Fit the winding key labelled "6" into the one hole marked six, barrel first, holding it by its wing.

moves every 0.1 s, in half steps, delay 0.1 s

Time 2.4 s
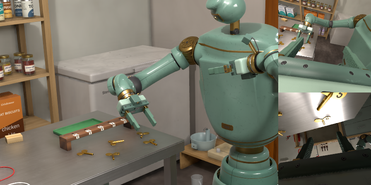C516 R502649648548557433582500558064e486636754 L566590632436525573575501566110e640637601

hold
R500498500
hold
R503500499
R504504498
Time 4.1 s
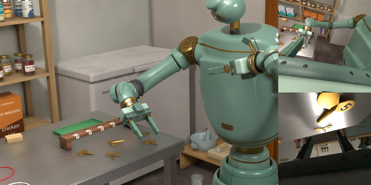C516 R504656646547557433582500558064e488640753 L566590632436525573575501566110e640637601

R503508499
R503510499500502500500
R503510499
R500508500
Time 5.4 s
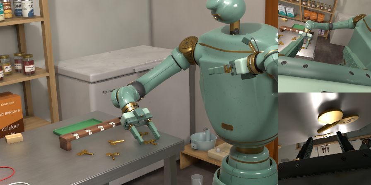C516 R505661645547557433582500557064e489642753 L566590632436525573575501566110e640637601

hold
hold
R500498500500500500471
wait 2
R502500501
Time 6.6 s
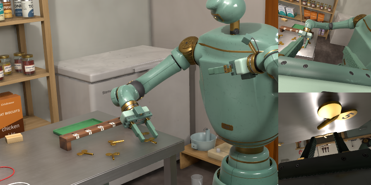C516 R504656646546558433582501557048e488639753 L566590632436525573575501566110e640637601

R482432509511486524500
R470434513514480533500
R462442518517478540500
R455450521519476544500
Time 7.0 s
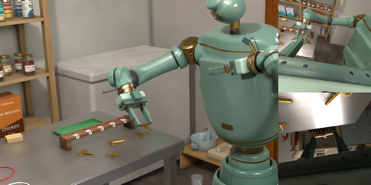C516 R499644648541571443574511567048e483628749 L566590632436525573575501566110e640637601

R454458522520474547500
R452466521520472547500
R450472522521472548500
R450478522520474549500
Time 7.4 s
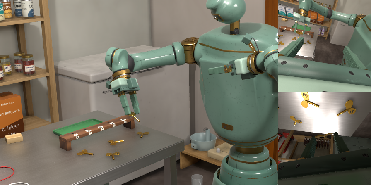C516 R488636652522589461552523582048e478608744 L566590632436525573575501566110e640637601

R448482523520474549500
R446488524522472550500
R446490524522472550500
R446494524520472549500
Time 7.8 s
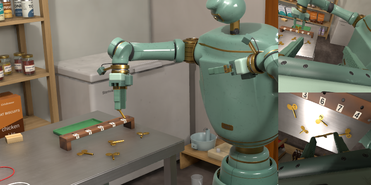C516 R476633657493597477524523594048e479594741 L566590632436525573575501566110e640637601

R446498524520472549500
R446504524520474549500
R447508522520474549500
R453514520517478543500
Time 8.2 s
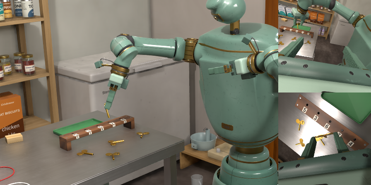C516 R462634663458590488493510599048e480585742 L566590632436525573575501566110e640637601

R463518516514482533500
R475522510508488520500
R486522507503494509500e496518502
R495514504
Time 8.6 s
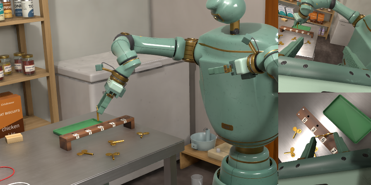C516 R456638665445582489483502598048e479585743 L566590632436525573575501566110e640637601

R499504502
hold
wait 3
R501502503
R499504502
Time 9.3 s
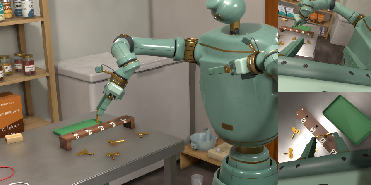C516 R456639665444582489482501598048e479587744 L566590632436525573575501566110e640637601

R499506502
R499506502e501496498
R499508502e501494498
R502506501e501494498
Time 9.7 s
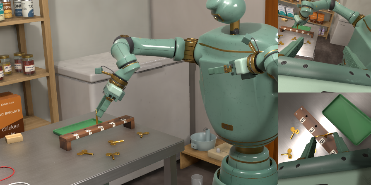C516 R455641666444582489482501598048e479587744 L566590632436525573575501566110e640637601

R502508501e501496498
R502506501e500500500
R502506501
R500508500
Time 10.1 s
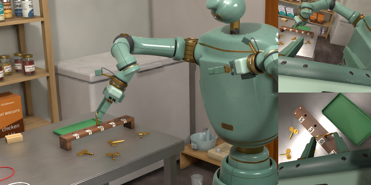C516 R455642666444582489482501598048e479586744 L566590632436525573575501566110e640637601

R500508500
R502508501
R502510501
R500510500
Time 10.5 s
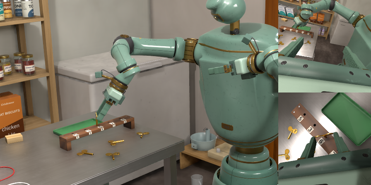C516 R455644665444582489482501598048e479587743 L566590632436525573575501566110e640637601

R500510500502500497500
R502510501503500492500
R502508501501500488500
R502508501501500484500
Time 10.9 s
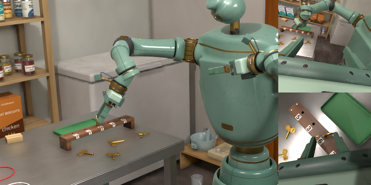C516 R455647665446584490482501598048e479589743 L566590632436525573575501566110e640637601

R502508501502498482500
R503506499502498482500
R503506502503500485500
R503508502502500487500
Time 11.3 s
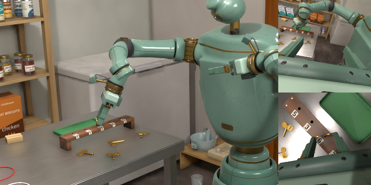C516 R455649665457590491482501598048e479590743 L566590632436525573575501566110e640637601

R502508501502500489500
R502506501501500491500
R502504501502500494500
R500504500
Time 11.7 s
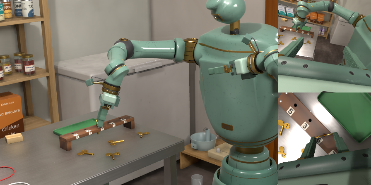C516 R456651666465593492482501598048e479591742 L566590632436525573575501566110e640637601

hold
hold
hold
R500500500
hold
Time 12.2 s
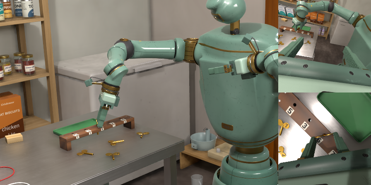C516 R456651666466594493482501598048e479591742 L566590632436525573575501566110e640637601

hold
hold
R500500500500500500524
hold
hold
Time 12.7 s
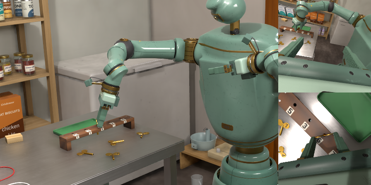C516 R456651665466594493482501598063e479591742 L566590632436525573575501566110e640637601

hold
hold
R503488502
R507474504
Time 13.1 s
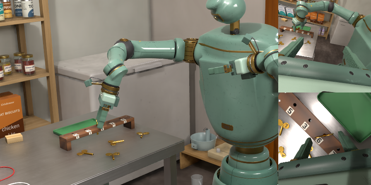C516 R456651665466594493482501598072e479591742 L566590632436525573575501566110e640637601

R509452504
R512432503
R517416504
R521408504
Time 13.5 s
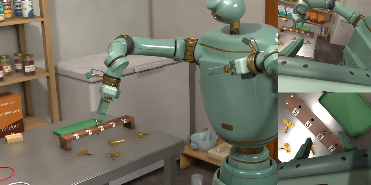C516 R457641666466594493482501598072e479586743 L566590632436525573575501566110e640637601

R521414504
R518426505
R514444504
R511462502
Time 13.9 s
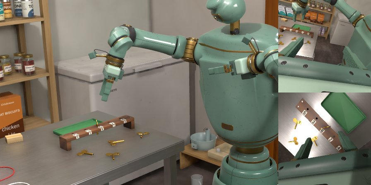C516 R461623667466594493482501598072e482575744 L566590632436525573575501566110e640637601

R506478502
hold
hold
hold
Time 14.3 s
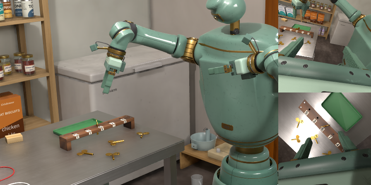C516 R463618667466594493482501598072e483572744 L566590632436525573575501566110e640637601

hold
hold
hold
hold
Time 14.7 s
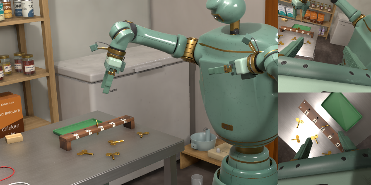C516 R463618667466594493482501598072e483572743 L566590632436525573575501566110e640637601

hold
hold
hold
hold
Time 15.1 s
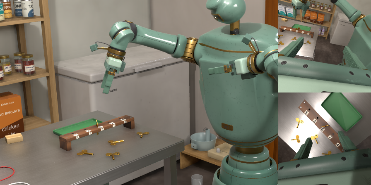C516 R463618667466594493482501598072e483572743 L566590632436525573575501566110e640637601

done
